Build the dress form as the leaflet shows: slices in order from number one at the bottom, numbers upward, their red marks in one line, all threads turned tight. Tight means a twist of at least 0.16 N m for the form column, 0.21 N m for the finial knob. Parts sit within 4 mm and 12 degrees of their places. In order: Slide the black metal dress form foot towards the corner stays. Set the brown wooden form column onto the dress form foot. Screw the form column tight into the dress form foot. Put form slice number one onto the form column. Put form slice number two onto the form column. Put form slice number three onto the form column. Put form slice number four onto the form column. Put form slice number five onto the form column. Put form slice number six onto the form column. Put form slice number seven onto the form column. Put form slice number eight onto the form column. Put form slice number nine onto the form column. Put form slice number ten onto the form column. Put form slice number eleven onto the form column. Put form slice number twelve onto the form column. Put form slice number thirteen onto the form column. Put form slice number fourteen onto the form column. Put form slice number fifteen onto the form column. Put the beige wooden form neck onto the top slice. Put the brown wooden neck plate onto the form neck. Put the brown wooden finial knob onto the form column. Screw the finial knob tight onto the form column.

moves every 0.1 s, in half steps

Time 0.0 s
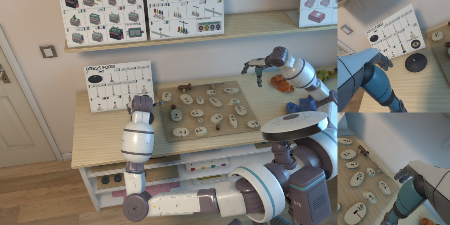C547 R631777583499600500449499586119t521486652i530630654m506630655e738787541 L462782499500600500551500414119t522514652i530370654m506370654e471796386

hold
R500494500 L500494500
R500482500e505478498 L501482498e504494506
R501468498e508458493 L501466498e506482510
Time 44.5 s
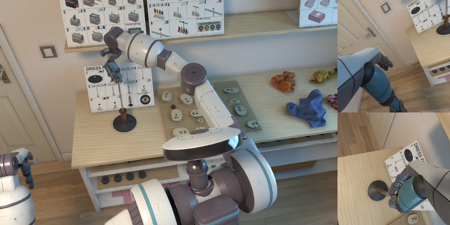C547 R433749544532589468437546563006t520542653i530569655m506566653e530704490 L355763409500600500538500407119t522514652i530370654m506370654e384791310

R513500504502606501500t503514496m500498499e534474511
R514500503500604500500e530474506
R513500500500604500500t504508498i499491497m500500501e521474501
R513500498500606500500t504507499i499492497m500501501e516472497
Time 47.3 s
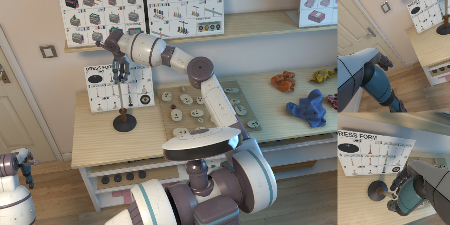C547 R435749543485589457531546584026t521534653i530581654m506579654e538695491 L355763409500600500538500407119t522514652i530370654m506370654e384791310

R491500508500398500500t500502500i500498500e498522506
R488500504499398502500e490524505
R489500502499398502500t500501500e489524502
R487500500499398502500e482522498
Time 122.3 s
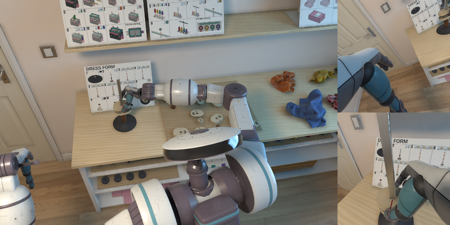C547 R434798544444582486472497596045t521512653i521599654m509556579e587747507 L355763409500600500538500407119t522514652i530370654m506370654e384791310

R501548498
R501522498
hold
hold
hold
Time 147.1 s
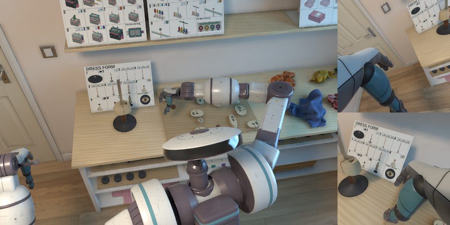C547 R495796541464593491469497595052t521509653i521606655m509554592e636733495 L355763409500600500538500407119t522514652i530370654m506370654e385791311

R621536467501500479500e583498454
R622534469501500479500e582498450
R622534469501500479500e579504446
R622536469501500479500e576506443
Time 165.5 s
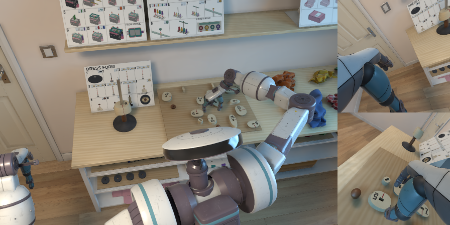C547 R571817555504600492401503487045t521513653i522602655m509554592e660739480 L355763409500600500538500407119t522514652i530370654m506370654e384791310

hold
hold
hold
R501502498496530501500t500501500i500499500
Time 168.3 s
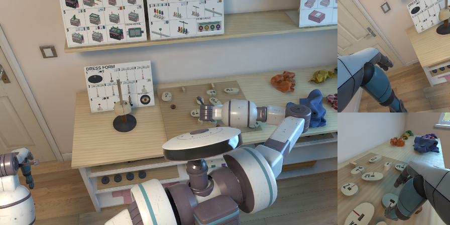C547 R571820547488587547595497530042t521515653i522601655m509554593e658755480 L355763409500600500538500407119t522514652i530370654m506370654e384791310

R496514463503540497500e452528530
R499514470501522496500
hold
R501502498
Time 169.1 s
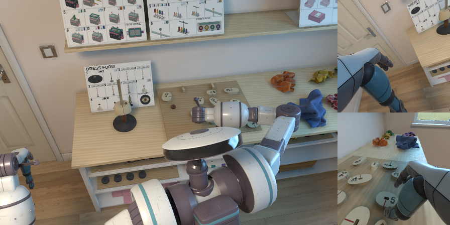C547 R572823543499587550599495511042t521515653i522601655m509554593e651760484 L355763409500600500538500407119t522514652i530370654m506370654e384791310

R506540534500502500500
R504536525
R502526513500500500500
R501514504
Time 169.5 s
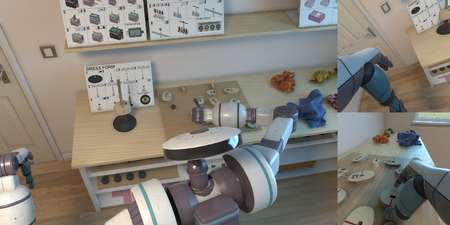C547 R573830548499587550599495510042t521515653i522601655m509554593e649763484 L355763409500600500538500407119t522514652i530370654m506370654e385791310

hold
R500502500
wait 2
Rt500501500i500499500
Rt500505500i500495500
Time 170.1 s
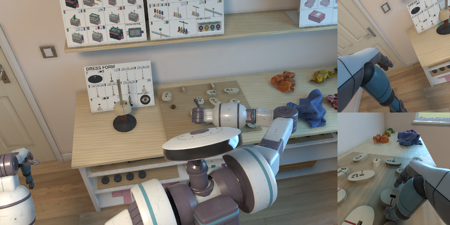C547 R573831548499587550599495511041t522515653i522600655m509554593e650763484 L355763409500600500538500407119t522514652i530370654m506370654e385791310

hold
Ri500495500
Rt499504500i500495500
Rt499504500i500495500
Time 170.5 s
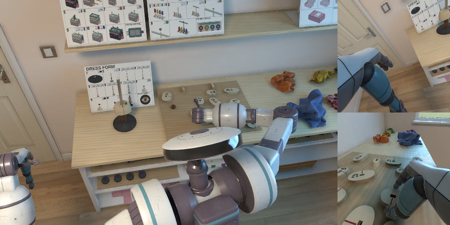C547 R573831548499587550599495511034t522519654i522593655m509554593e650763484 L355763409500600500538500407119t522514652i530370654m506370654e385791310

Rt499504500i500495500
Rt499505499i500495500
Rt499503500i500498500
Rt500509499i501492499m500500497
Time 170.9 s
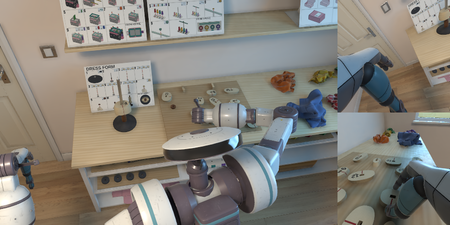C547 R573831548499587550599495511032t522520654i522591655m509554593e650763484 L355763409500600500538500407119t522514652i530370654m506370654e385791310

Rt501515497i502486497m500499496
Rt501517497i502484497m500499496
Rt501518497i503483497m500500496
Rm500500496
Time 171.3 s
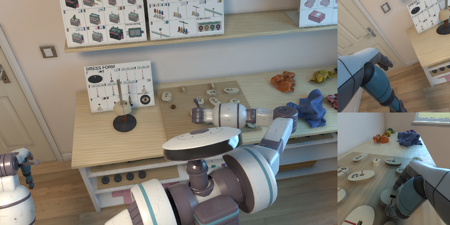C547 R573831548499587550599495511030t522522653i522590655m509553588e649763484 L355763409500600500538500407119t522514652i530370654m506370654e385791310

Ri502483497m500500496
Rt501518497m500500496
hold
Rm500500496
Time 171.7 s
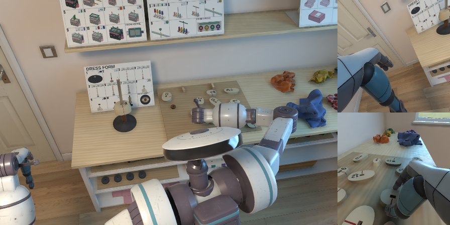C547 R573831549499587550599495511030t522522653i522590655m509554583e649763484 L355763409500600500538500407119t522514652i530370654m506370654e385791310

hold
R500500500
R500498500m500501498
R500496500
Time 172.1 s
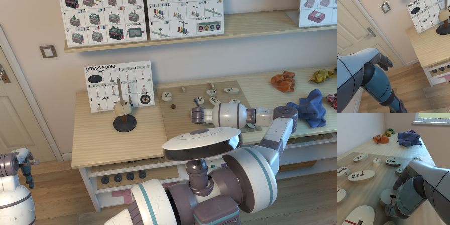C547 R573831548499587550599495511030t522522653i522590655m509554580e649763484 L355763409500600500538500407119t522514652i530370654m506370654e385791310

R500492500
R500490500m500502499e501490503
R500486500
R500482500
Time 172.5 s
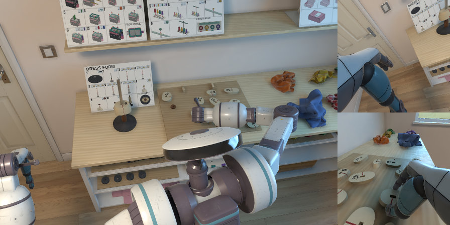C547 R573829548499587550599495511031t522522653i522590655m509556578e650762485 L355763409500600500538500407119t522514652i530370654m506370654e384791310

hold
R502494501
hold
hold
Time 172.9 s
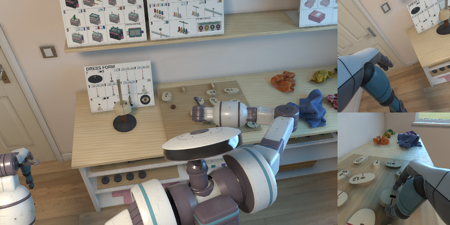C547 R573827549499587550599495511031t522522653i522590655m509556578e650761484 L355763409500600500538500407119t522514652i530370654m506370654e384791310

R494464500
R483428501500496500500e500472506
R458408501500486500500e491464514
R431412498500476500500e478470520
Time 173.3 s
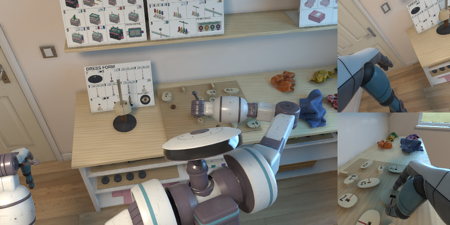C547 R567813548496587550598495517031t522522653i522590655m509556578e650756486 L355763409500600500538500407119t522514652i530370654m506370654e384791310

R410422499500468500500e468474525
R399426500500462500500e461474527
R397430499500456500500e465472524
R397428499500454500500e470470521
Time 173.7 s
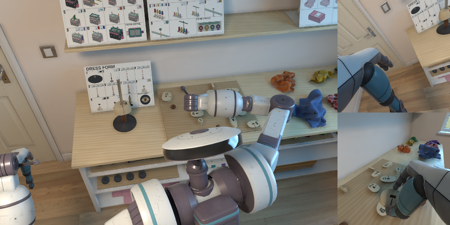C547 R545797548482587546589494544031t522522653i522590655m509556578e642751491 L355763409500600500538500407119t522514652i530370654m506370654e384791310

R401428500500450500500e475466517
R398428502499448502500e483468513
R398428502499446502500e484470511
R398428502501444503500e484470509
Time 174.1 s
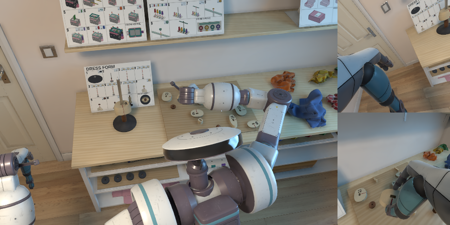C547 R523782548467587536567494574031t522522653i522590655m509556578e637744495 L355763409500600500538500407119t522514652i530370654m506370654e384791310

R398428502501442503500e482470509
R398428503501442503500e482472509
R398428503501444503500e477474511
R398426503501446504500e470476513
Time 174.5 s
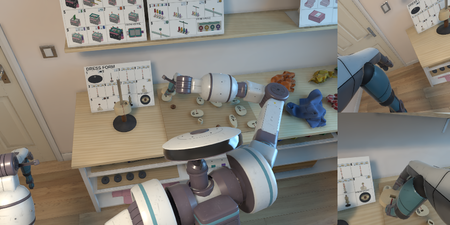C547 R504769547457587523537494593031t522522653i522590655m509556578e631738498 L355763409500600500538500407119t522514652i530370654m506370654e384791310

R398428503499446504500e466476514
R395426505499448504500e454472516
R395428505501452504500
R395430505501454503500
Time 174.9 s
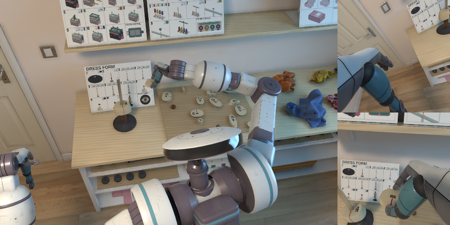C547 R479752547451587503497494600031t522522653i522590655m509556578e621732502 L355763409500600500538500407119t522514652i530370654m506370654e385791310

R393428504499458502500t502518497
R395428505499464504500e418472519
R408438503501472504500e423472514
R428450501501480503500e435478510
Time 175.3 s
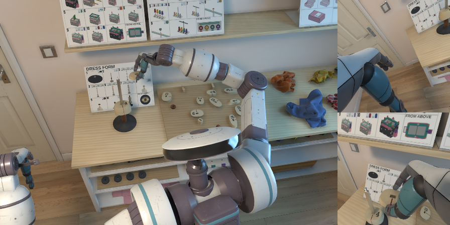C547 R458738547451587491472495596031t522522653i522590655m509556578e604726505 L355763409500600500538500407119t522514652i530370654m506370654e384791310

R460470501501490503500e460490506
R487490502e487498502
hold
hold
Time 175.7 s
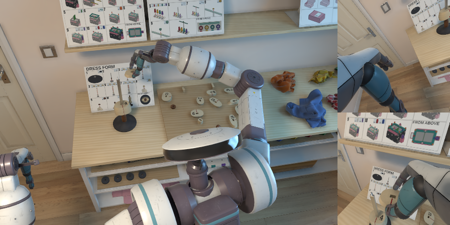C547 R455736547451587490470494595031t522522653i522590655m509556578e599725506 L355763409500600500538500407119t522514652i530370654m506370654e384791310

R470500494501500503500
R439502488
R421504484501498503500e435496506
R424504487e438490502
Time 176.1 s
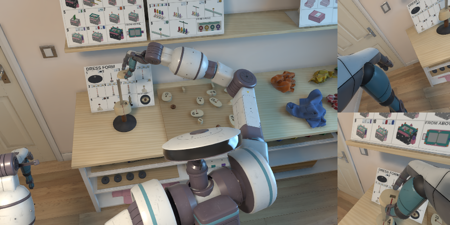C547 R443736545450586490469493595031t522522653i522590655m509556578e591725507 L355763409500600500538500407119t522514652i530370654m506370654e384791310

R441504488504500501500
R459508490504500501500
R479518495
R490522499
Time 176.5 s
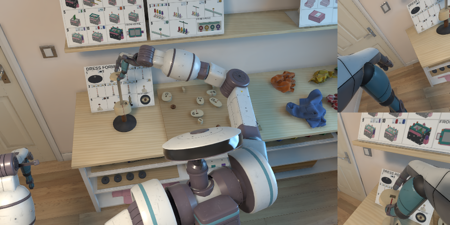C547 R435738543450586491469492595031t522522653i522590655m509556578e582724507 L355763409500600500538500407119t522514652i530370654m506370654e385791310

R497528501
R500530500
R500528500
R500528500
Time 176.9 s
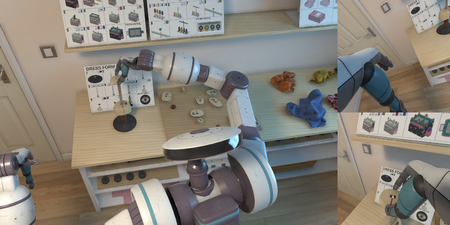C547 R435744543450586491469492595031t522522653i522590655m509556578e583728507 L355763409500600500538500407119t522514652i530370654m506370654e385791310

R500546500e510520501
R500568500e512530502
R500590500e510544501
R500598500e508552501
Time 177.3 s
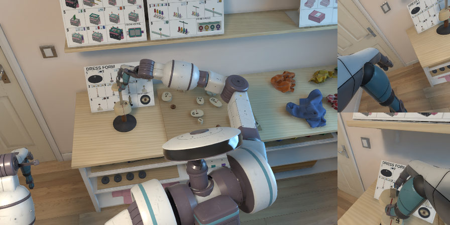C547 R435757543450586491469492595031t522522653i522590655m509556578e584734508 L355763409500600500538500407119t522514652i530370654m506370654e384791310

R500604500e511552499
R501608498e509554499
R501602498e505552497
R503600499e506554496
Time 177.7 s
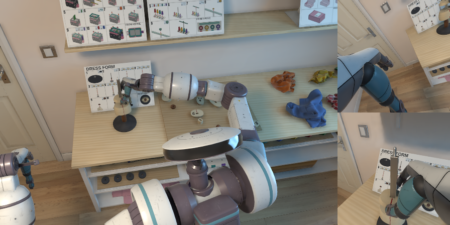C547 R435781543450586491469492595031t522522653i522590655m509556578e586745508 L355763409500600500538500407119t522514652i530370654m506370654e384791310

R500578500
R500550500
R501522498
hold
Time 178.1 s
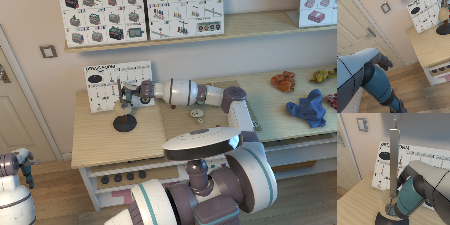C547 R435790543449586491469492595030t523523653i522590655m509556578e586752507 L355763409500600500538500407119t522514652i530370654m506370654e384791310

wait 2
R500506500t501512498i502486497
Rt500504500i500495500
Rt499500500i500501500
R502500501t500499500
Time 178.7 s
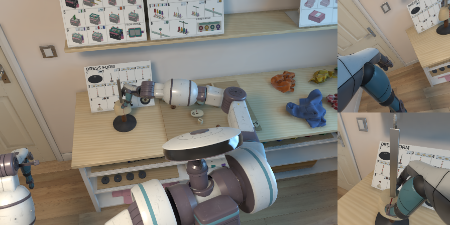C547 R435790543449586491469491595032t524522653i522592655m509556578e586752507 L355763409500600500538500407119t522514652i530370654m506370654e385791310

R520480509
R545458517t500499500i500500499e542472501
R577454528t500497500i500502500e570470498
R598468535t499494500i500508500m500499506e589480492
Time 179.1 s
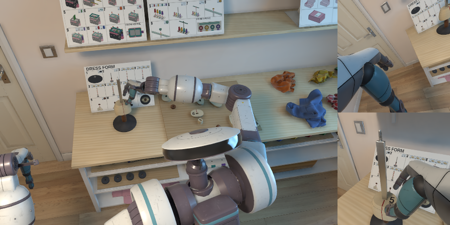C547 R443784546449586491469491595034t524521653i522593655m509556578e594748507 L355763409500600500538500407119t522514652i530370654m506370654e384791310

R612488544497500501500t498491500i499510500m500497509e597490486
R614504549t498492500i499509500m500498509e597498482
R615520553496498501500t499495500i500505500m500500507e596502478
R613526553t499499500m500501505e589506475
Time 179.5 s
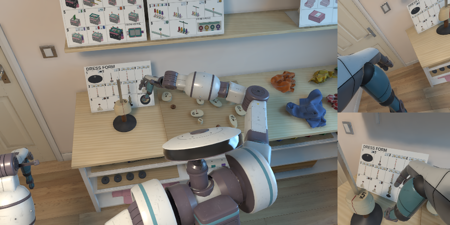C547 R467784556449585490469492595047t522511653i521603655m509554589e615747503 L355763409500600500538500407119t522514652i530370654m506370654e385791310

R615528553497500501500m500501504e585506472
R615530553497500501500e580508470
R614530555497500501500e573504470
R614532555496500501500e567502470
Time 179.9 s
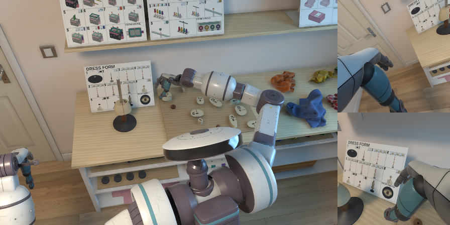C547 R488789566448585489469493595047t521512653i521604655m509555592e632749497 L355763409500600500538500407119t522514652i530370654m506370654e384791310

R614532555
R614528555497500501500
R613530553497500501500
R615530553497500501500e546506471
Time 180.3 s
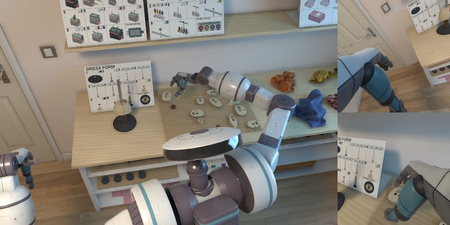C547 R515796579447584487469495595047t521512653i522604655m509555593e644751490 L355763409500600500538500407119t522514652i530370654m506370654e384791310

R615530553497500501500e541502474
R614528555497502501500
R615534553497502501500
R615532553497500501500
